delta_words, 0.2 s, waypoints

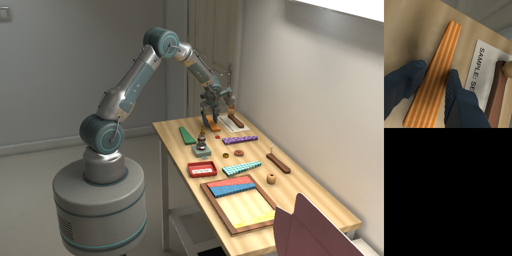R 122 816 1731, 9 90 44, 91 -26 33, 34. Base. Camera 844, 1 45 90, 100 -1 0

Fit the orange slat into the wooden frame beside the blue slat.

R up 12 near 3 tipaway 0 close 6 B500500500
